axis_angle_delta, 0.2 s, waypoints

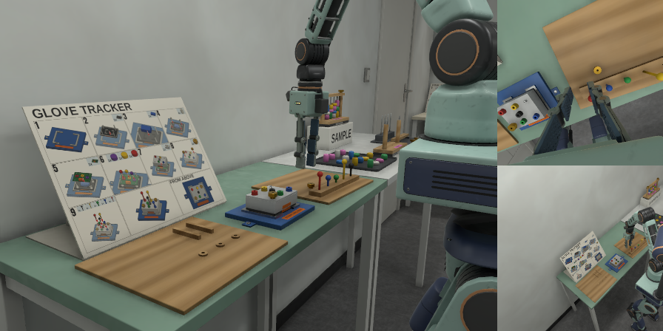R 423 -192 922, 1 1 -100, -20 -98 -1, 34. Base. Camera -53 812 1147, 54 -82 -22, -83 -55 1

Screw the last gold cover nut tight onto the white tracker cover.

position: 0.4 -3.5 -2.0; rotation: -0.03 -0.02 1.00 14.4
base: 0.0 0.0 0.0
